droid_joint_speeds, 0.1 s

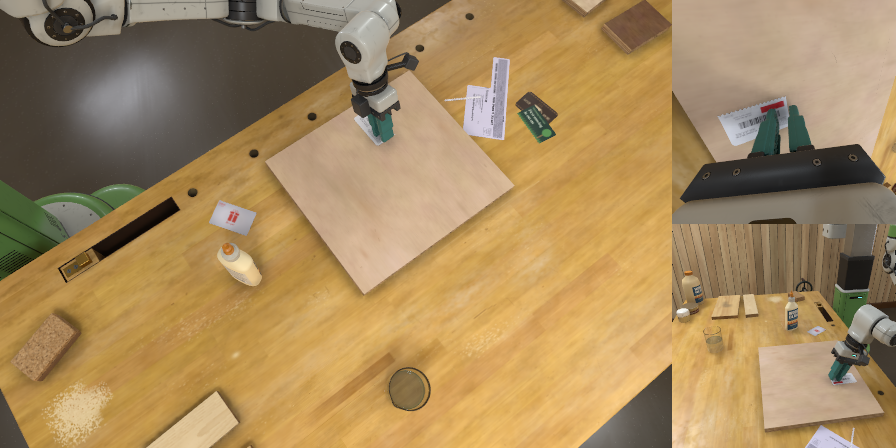R joints 0 60 60 84 -61 -90 108, 744 -422 37, 2 -38 -93, 3 -93 38, 17. Torso joints 406. Camera 346 -805 993, 19 27 -94, 81 -59 -1

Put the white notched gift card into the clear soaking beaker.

[-0.17, -0.06, 0.02, 0.17, -0.01, -0.06, 0.02, 0.81, 0.000]
